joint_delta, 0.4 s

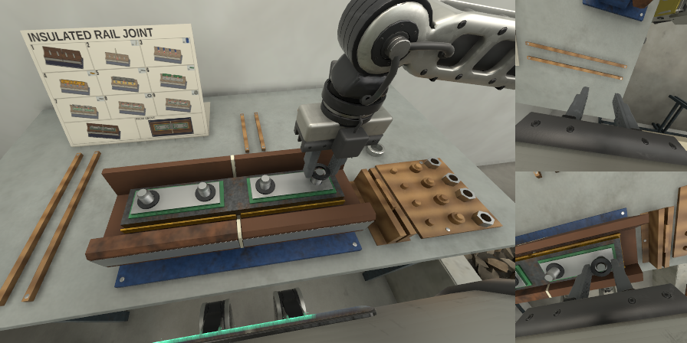R joints 91 49 -80 132 -83 97 83, 313 -152 168, 0 0 -100, 0 -100 0, 36. L joints 117 94 -93 114 -82 112 -68, 301 440 231, -1 0 -100, -100 0 1, 44. Torso joints 378. Base. Head -8 53. Camera 114 -10 443, 60 -8 -79, -14 -99 0

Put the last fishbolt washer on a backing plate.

R473502481506461482499464 B500500500
